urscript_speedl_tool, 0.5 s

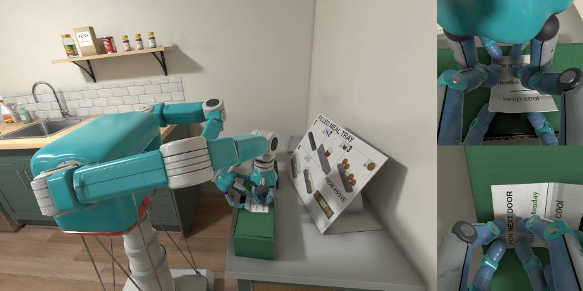R 103 489 590, -1 100 0, -50 -1 87, 18, tips 0 -16 124, 17 0 123, 0 16 123, -16 0 124. L 55 476 598, 78 59 -21, 21 -57 -80, 40, tips 0 23 120, 23 0 121, 0 -31 123, -35 0 121. Base. Camera 584, -4 42 91, 99 11 0

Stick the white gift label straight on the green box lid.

speedl(in_tool([0.000, 0.000, 0.000, 0.00, 0.00, 0.00]), a=5) # right
rq_move(216) # right
set_thumb([0.000, 0.000, 0.000]) # right
set_index([-0.003, 0.000, 0.001]) # right
set_middle([0.000, 0.000, 0.000]) # right
set_ring([0.001, 0.000, -0.002]) # right
speedl(in_tool([-0.006, -0.006, -0.023, 0.00, 0.00, 0.00]), a=5) # left
rq_move(136) # left
set_thumb([0.000, 0.010, 0.002]) # left
set_index([0.009, 0.000, 0.000]) # left
set_middle([0.000, 0.003, -0.001]) # left
set_ring([0.019, 0.000, 0.004]) # left
set_base([0.000, 0.000, 0.000])
